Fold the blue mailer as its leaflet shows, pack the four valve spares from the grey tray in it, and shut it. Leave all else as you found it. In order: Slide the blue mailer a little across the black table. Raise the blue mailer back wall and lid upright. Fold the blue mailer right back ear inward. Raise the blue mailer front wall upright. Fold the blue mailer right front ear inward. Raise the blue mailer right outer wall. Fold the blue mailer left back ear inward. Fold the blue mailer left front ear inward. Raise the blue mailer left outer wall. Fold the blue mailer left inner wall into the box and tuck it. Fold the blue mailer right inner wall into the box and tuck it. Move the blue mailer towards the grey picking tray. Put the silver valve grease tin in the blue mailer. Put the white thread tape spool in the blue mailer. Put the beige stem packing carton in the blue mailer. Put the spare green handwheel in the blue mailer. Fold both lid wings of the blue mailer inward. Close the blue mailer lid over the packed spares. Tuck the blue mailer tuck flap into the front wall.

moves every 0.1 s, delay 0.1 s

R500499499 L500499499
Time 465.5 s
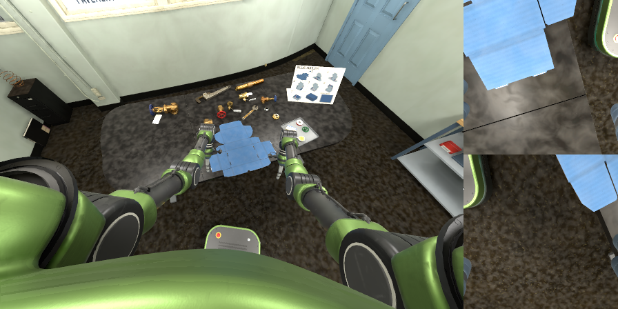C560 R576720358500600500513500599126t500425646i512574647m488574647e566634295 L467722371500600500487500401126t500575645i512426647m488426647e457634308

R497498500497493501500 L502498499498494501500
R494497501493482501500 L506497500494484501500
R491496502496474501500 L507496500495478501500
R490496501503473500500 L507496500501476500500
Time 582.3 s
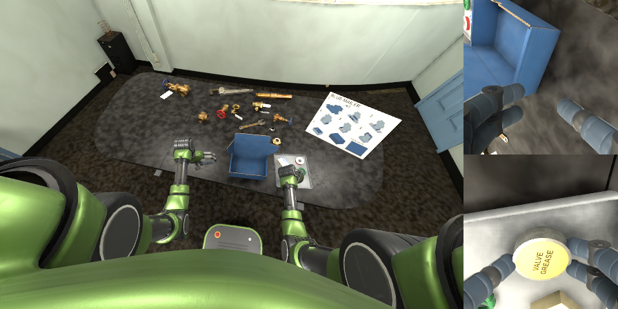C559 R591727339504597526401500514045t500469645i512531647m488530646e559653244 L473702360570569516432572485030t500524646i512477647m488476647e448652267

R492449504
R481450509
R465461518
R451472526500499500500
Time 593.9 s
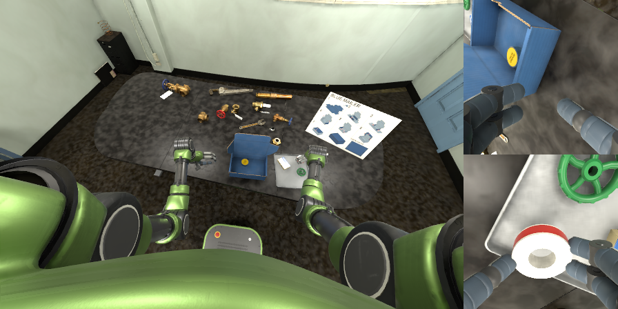C560 R617716373486597522416500445045t500469645i512532647m488530646e574645274 L472702359570569516432572485030t500524646i512477647m488476647e448652266

R469465476499520500500
R458476468500529500500
R451483463500534500500
R447488461500536500500
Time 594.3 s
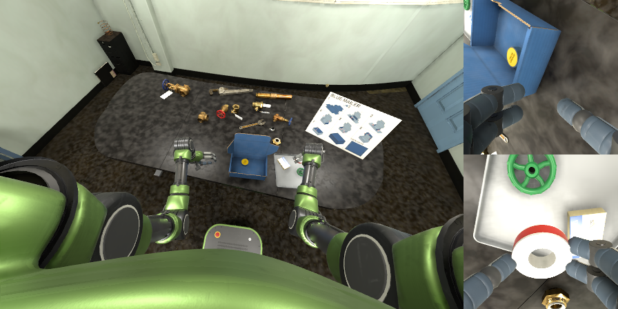C559 R607707366491597524407500464045t500469645i512532647m488530646e568648266 L473702359570569516432572485030t500524646i512477647m488476647e448652266

R445490464500537500500
R442492470500533500500
R439494479500526500500
R435496489500517500500
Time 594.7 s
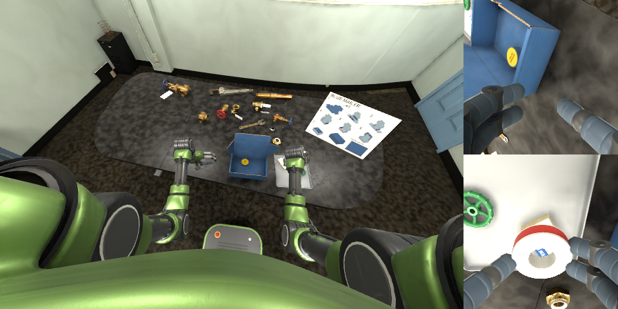C559 R587704355501597526400500504045t500469645i512532647m488530646e560652255 L473702360570569516432572485030t500524646i512477647m488476647e448652267

R432499500500510500500
R429500508
R427502515
R427502519
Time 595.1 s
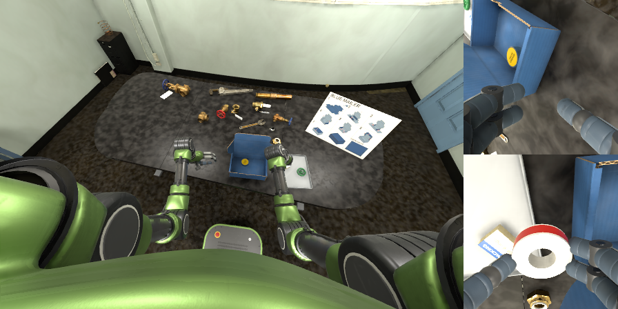C559 R565704356504596526401500513045t500469645i512532647m488530646e556651258 L473702360570569516432572485030t500524646i512477647m488476647e448652267

R427503522
R428504524
R429504526
R433507525
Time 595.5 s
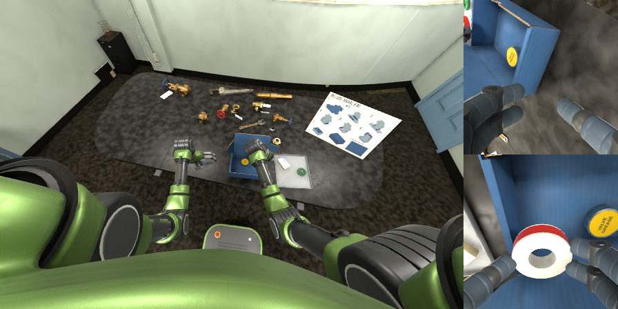C559 R545705363504597526401501513045t500469645i512532647m488530646e551649266 L473702359570569516432572485030t500524646i512477647m488476647e448652267

R440513522
R455523517
R472534510
R486539504
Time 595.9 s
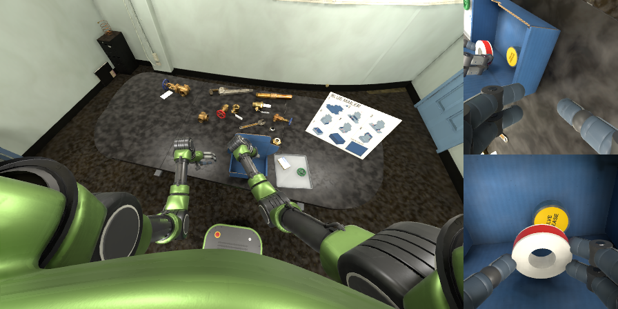C560 R527710370504597526401501513045t500469645i512532647m488530646e542643278 L473702359570569516432572485030t500524646i512477647m488476647e449652266

R495537501
R499527499
R500515499
hold
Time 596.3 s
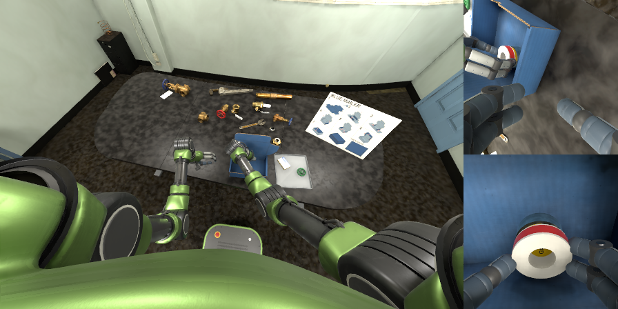C560 R525722371504597526401500513045t500469645i512532647m488530646e538639284 L473702359570569516432572485030t500524646i512477647m488476647e448652266

R501502499
hold
hold
hold
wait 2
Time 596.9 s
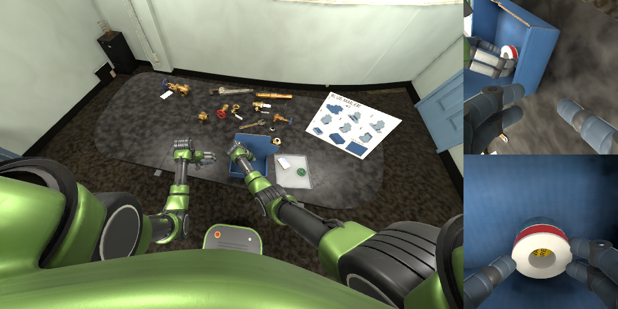C560 R525723371503597526401500513045t500469645i512532647m488530646e538639284 L473702359570569516432572485030t500524646i512477647m488476647e449652266

R501499499
R502499499
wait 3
Rt500508499i500492499m500494499
Rt500503500i500497500m500498500
Rt500499500i500501500m500501500
Rt500498500i500502500m500502500
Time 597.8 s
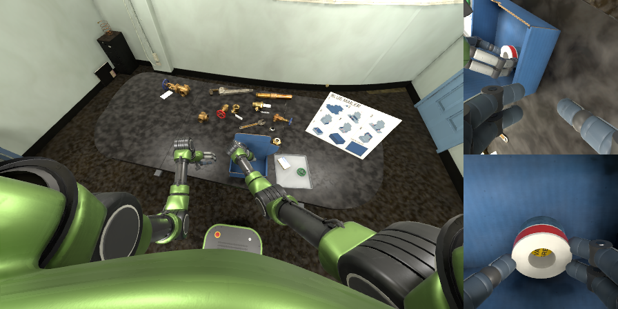C559 R525723371503597526401500513046t500468645i512533647m488531646e539639284 L473702359570569516432572485030t500524646i512477647m488476647e449652266

Rt500497500i500503500m500503500
Rt500496500i500504500m500504500
Rt500494500i500505500m500506500
hold
